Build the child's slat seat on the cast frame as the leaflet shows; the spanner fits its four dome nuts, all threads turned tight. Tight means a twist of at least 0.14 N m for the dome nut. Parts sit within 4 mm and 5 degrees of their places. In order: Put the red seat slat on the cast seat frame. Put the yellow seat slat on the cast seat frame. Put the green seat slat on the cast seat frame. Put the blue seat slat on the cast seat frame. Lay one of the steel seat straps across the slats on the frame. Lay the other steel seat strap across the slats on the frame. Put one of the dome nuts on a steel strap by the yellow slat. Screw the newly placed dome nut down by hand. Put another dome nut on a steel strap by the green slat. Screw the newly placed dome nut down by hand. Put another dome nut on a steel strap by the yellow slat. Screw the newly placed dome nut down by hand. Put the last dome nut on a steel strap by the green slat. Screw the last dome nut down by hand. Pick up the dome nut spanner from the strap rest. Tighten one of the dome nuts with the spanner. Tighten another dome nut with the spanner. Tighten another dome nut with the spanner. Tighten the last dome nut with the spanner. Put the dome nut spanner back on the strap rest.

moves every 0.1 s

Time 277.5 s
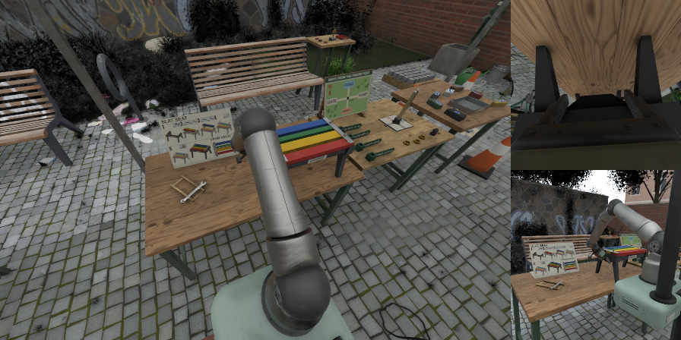C549 R523677426565571525464500593100e505571350

R530493514
R530493514
R531493514
R530493513
R524493510
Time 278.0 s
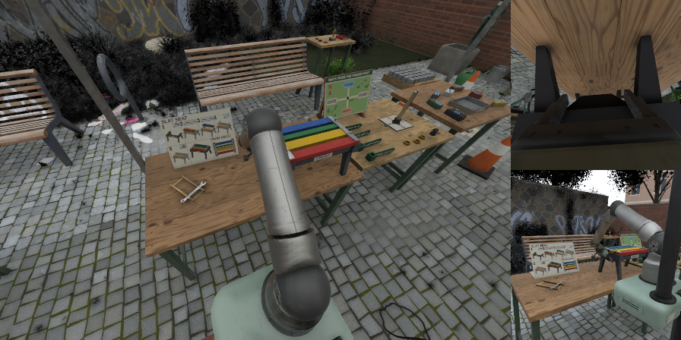C549 R532677430566571525464500593100e509573352

hold
hold
hold
R518493508
R524493511
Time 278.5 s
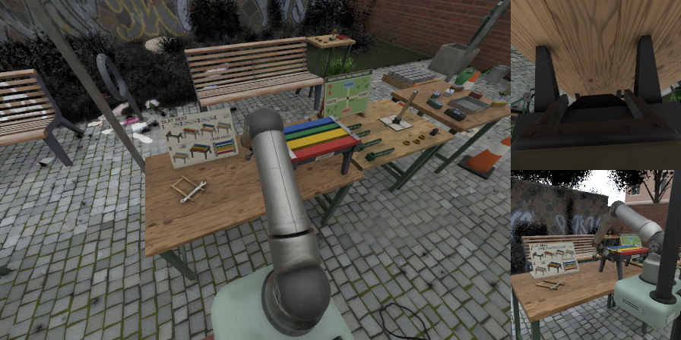C549 R534678431565571525464500593100e510573353

R531493514
R535492515
R533492513
R527492511
R520492508
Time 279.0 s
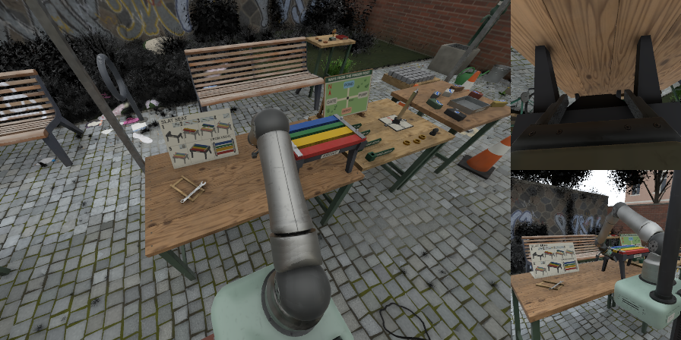C549 R542678435565571526464499593100e514575354

hold
hold
R507500503500500497500
R501505500
R493502497500500499500e497501500
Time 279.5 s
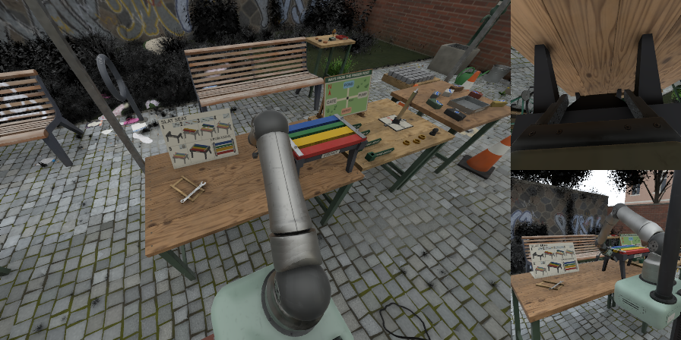C549 R543678436567570525465500594100e513576355

R483494494e496494496
R476482492
R473475490
R469468487
R467463485
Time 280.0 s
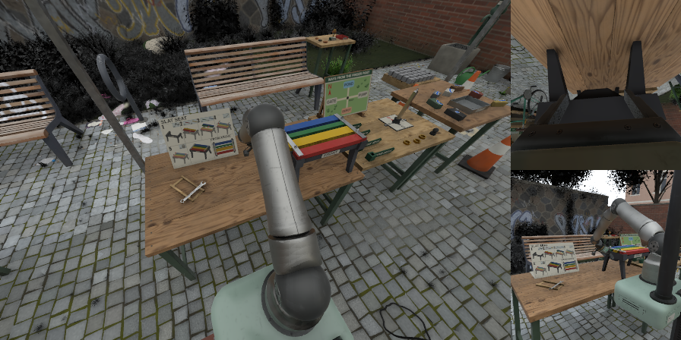C549 R530668431567570526464500593100e508568349

R467460484
R473462483
R495474484
R518487486
R521491488
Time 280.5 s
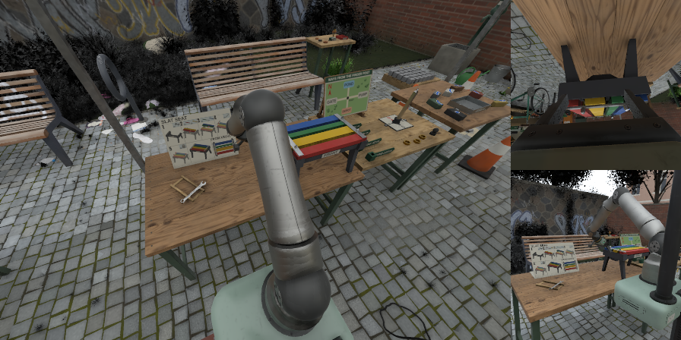C549 R523652422567570526464500593100e507555340

R510491491
R503494495
hold
hold
hold
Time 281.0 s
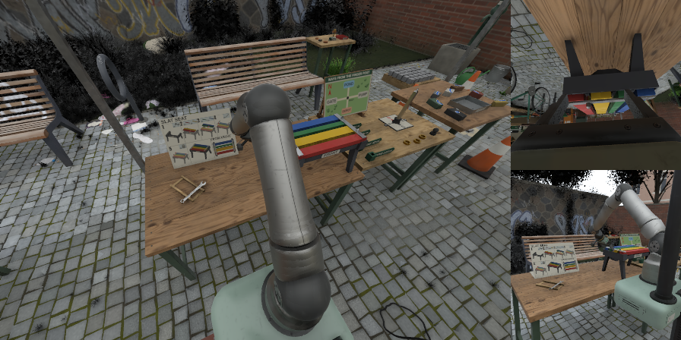C549 R526649419567570525464500593100e508552338

hold
hold
hold
hold
hold
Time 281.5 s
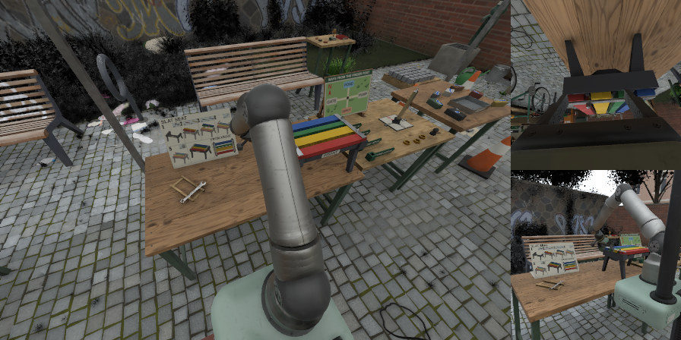C549 R526649420567570525464500593100e508552338

done
